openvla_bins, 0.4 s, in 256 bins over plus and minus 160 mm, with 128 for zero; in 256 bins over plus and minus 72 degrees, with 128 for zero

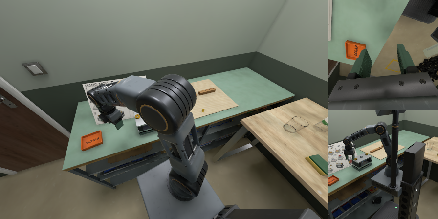R -256 69 582, 0 68 74, 82 43 -39, 55. Base. Head -28 48. Camera 696, 0 -67 -74

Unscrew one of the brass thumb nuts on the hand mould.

162 104 170 127 186 191 126 128 128 128 128 128
